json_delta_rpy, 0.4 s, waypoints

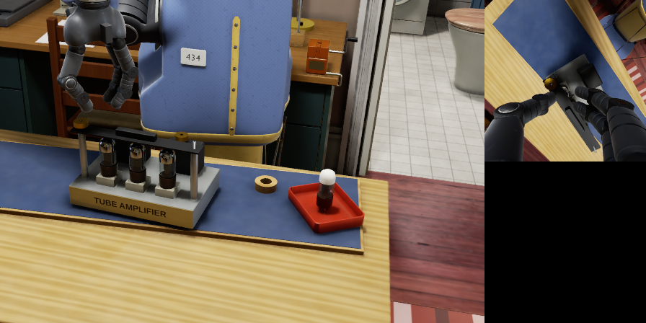R 611 -201 224, 0 0 -100, -63 77 0, 31, tips 0 -27 176, 15 26 178, -15 26 178. Camera 1725 33 725, -87 3 -49, 1 100 5

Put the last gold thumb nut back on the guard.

{"arm": {"position": {"x": -12.7, "y": 54.8, "z": 0.8}, "rotation": {"roll": 0.4, "pitch": 0.0, "yaw": 35.3}, "grip": 0.21, "thumb": {"thumb_x": 0.0, "thumb_y": -1.0, "thumb_z": 0.0}, "index": {"index_x": 0.0, "index_y": -0.5, "index_z": -0.1}, "middle": {"middle_x": 0.0, "middle_y": 0.1, "middle_z": -0.1}}}
